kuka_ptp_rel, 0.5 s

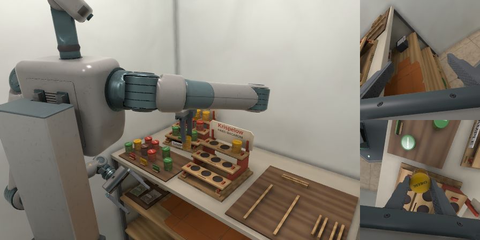R joints 75 49 -87 124 -103 88 -4, 485 -223 1079, 0 1 -100, 98 -20 0, 47. L joints -24 2 -16 111 -121 83 -123, 209 -80 869, -15 -89 -44, -78 38 -50, 128. Torso joints 918. Base. Camera -537 -611 1629, 85 35 -38, 37 -93 -2

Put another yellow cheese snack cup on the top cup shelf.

R: PTP_REL {A1 2.90, A2 10.38, A3 0.06, A4 -10.19, A5 4.08, A6 -2.35, A7 -51.72}
R: GRIP(41.8)
L: PTP_REL {A1 0.05, A2 0.02, A3 0.04, A4 -0.05, A5 0.07, A6 0.03, A7 -0.01}
